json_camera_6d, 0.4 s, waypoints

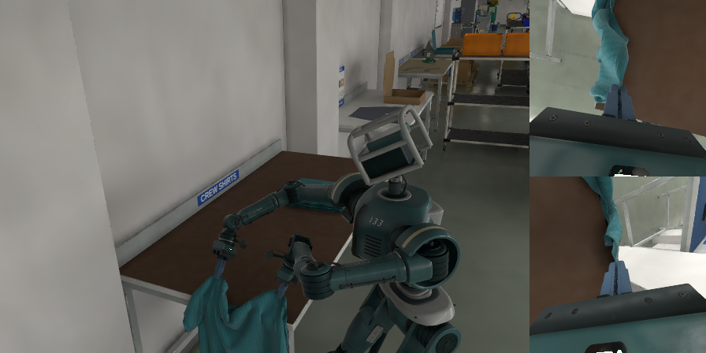R -178 372 1682, -25 93 -27, -37 -35 -86, 3. L 55 413 1571, -30 89 35, 45 -19 87, 3. Base. Camera 1829, -5 -93 -37
{"right": {"position": [-0.178, 0.372, 1.682], "rotation": [0.894, 0.117, -0.433, -0.372, -0.347, -0.861], "gripper": 0.003}, "left": {"position": [0.055, 0.413, 1.571], "rotation": [-0.844, -0.414, 0.342, 0.447, -0.191, 0.874], "gripper": 0.003}, "base": [0.000, 0.000, 0.000]}

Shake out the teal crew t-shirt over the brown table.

{"right": {"position": [-0.178, 0.371, 1.682], "rotation": [0.894, 0.117, -0.432, -0.371, -0.347, -0.862], "gripper": 0.000}, "left": {"position": [0.055, 0.413, 1.571], "rotation": [-0.844, -0.414, 0.341, 0.447, -0.191, 0.874], "gripper": 0.005}, "base": [0.000, 0.000, 0.000]}
